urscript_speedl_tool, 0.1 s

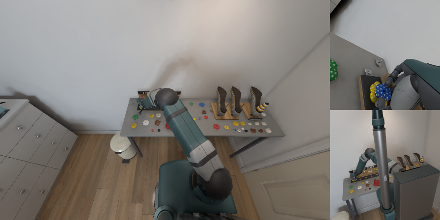R -210 774 646, 1 96 29, -68 -20 70, 19, tips 17 23 107, 17 69 108, 6 43 68. Base. Camera 802, 0 79 61, 100 0 0

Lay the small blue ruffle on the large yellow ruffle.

speedl(in_tool([0.000, 0.000, 0.000, 0.00, 0.00, 0.00]), a=5)
rq_move(209)
set_thumb([0.000, -0.010, 0.010])
set_index([-0.010, 0.010, 0.000])
set_middle([0.000, 0.000, 0.000])
set_base([0.000, 0.000, 0.00])
